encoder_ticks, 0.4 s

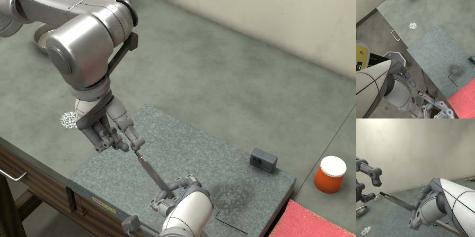R joints 65 54 -21 99 107 -63 40, 662 -118 286, -26 76 -59, 86 46 21, 0, tips 18 41 123, 19 62 124, 7 49 67, -11 46 60. L joints 129 33 -90 58 -55 99 4, 607 -71 361, 51 -47 -72, 45 -58 68, 14, tips 16 -29 122, 18 -72 123, 7 -47 80, -11 -43 71. Torso joints 633. Camera 565 -689 1092, 14 67 -73, 98 -18 2
2787,2667,1810,3172,3263,1327,2498,0,18,41,123,19,62,124,7,49,67,-11,46,60,3521,2427,1025,2705,1418,3172,2095,14,16,-29,122,18,-72,123,7,-47,80,-11,-43,71,633

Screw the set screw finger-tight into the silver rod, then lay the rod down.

2787,2667,1810,3173,3264,1327,2498,0,20,70,105,24,36,107,7,49,67,-11,46,60,3416,2486,1084,2711,1630,3051,2520,14,16,-30,122,18,-72,123,7,-47,80,-11,-43,71,633
